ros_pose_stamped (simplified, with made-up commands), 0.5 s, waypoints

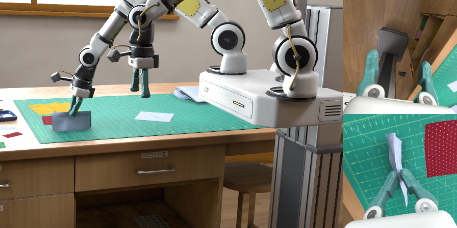R 493 -406 65, 24 -15 -96, 2 -99 16, 2. L 402 -20 210, 0 0 -100, 0 -100 0, 72. Camera 906 1384 511, -38 -89 -24, -92 38 4
right_pose: {position: {x: 0.4927, y: -0.4058, z: 0.0649}, orientation: {x: 0.989, y: 0.019, z: 0.122, w: 0.079}}
right_gripper: {position: 0.0016}
left_pose: {position: {x: 0.4018, y: -0.0197, z: 0.2102}, orientation: {x: -1.000, y: 0.000, z: 0.001, w: 0.001}}
left_gripper: {position: 0.0720}

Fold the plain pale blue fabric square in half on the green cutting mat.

right_pose: {position: {x: 0.4938, y: -0.4206, z: 0.0786}, orientation: {x: 0.976, y: 0.032, z: 0.121, w: 0.179}}
right_gripper: {position: 0.0000}
left_pose: {position: {x: 0.4021, y: -0.0198, z: 0.2100}, orientation: {x: -1.000, y: 0.000, z: 0.001, w: 0.001}}
